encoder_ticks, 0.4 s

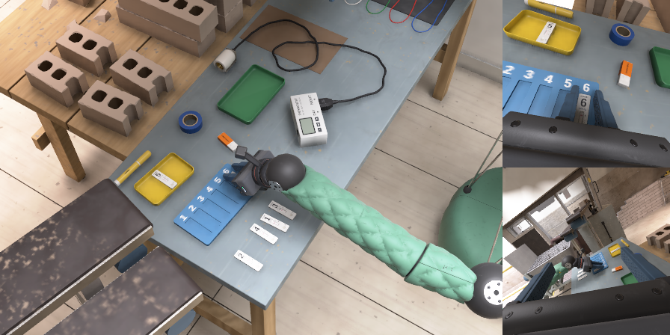R joints -7 82 20 133 62 -21 -133, 671 -387 317, 86 51 -7, 47 -83 -30, 110. L joints 67 16 -65 78 -114 52 -2, 970 -157 25, 42 -63 -65, -83 -55 0, 26. Torso joints 547. Camera 1200 737 1424, -17 -53 -83, -94 34 -3
1964,2981,2276,3561,2753,1807,535,110,2806,2232,1307,2939,746,2636,2020,26,547

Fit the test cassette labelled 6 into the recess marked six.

1964,2981,2276,3561,2753,1807,535,110,2813,2233,1309,2943,749,2643,2024,26,547
